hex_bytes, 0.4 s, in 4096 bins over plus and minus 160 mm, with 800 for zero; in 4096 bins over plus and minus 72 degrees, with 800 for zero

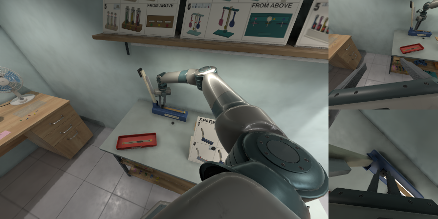R -15 633 733, -2 100 1, 96 2 27, 24. L -593 389 79, 8 63 77, 100 -9 -4, 128. Base. Head -36 43. Camera 733, 0 68 73, 100 0 0

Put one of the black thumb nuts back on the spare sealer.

8007FF8007FC805D56E40800800800800800800000800800800800800
